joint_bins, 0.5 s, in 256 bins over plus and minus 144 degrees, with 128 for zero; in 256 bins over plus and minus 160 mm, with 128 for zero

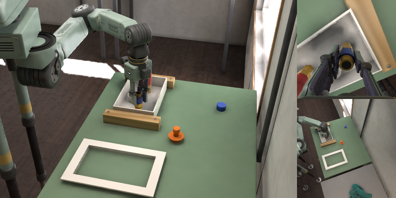R joints -77 94 73 135 74 99 166, 543 54 67, 0 0 -100, -72 -69 0, 29. Torso joints 613. Base. Camera 555 -1062 827, 2 82 -57, 100 -2 1

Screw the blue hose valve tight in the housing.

127 130 129 128 127 126 108 86 128 128 128 128
